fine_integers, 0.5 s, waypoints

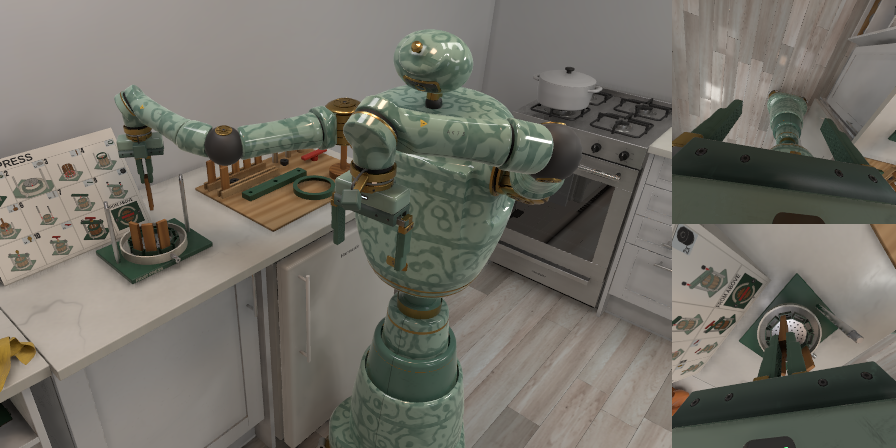R 365 -668 192, 0 0 -100, -77 64 0, 9. L 505 145 379, 0 0 -100, 0 -100 0, 110. Base. Camera 1154 562 894, -68 -51 -52, -61 79 2
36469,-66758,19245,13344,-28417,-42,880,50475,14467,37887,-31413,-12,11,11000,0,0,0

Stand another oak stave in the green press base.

45880,-64162,15513,17090,-26345,-20,0,50464,14461,37889,-31418,-14,7,11000,22,8,-4
